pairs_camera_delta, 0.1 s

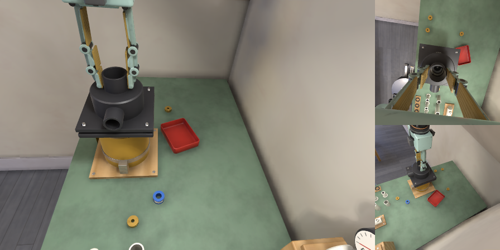R -173 -117 507, -9 71 70, 99 0 14, 58. Camera 581, 9 -71 -70

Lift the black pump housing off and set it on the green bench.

position x=+2 y=-18 z=-18 rotation rx=+0.1 ry=+0.1 rz=-0.1 grip=-10
